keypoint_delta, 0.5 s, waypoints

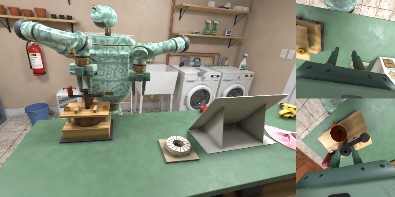R -281 258 683, 0 100 0, 99 0 -12, 33. L -35 294 768, 0 100 0, 99 0 17, 40. Base. Camera 493, 2 39 92, 100 -6 0

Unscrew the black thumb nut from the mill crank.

R500501499485499510512500492 L500500499 B500500500
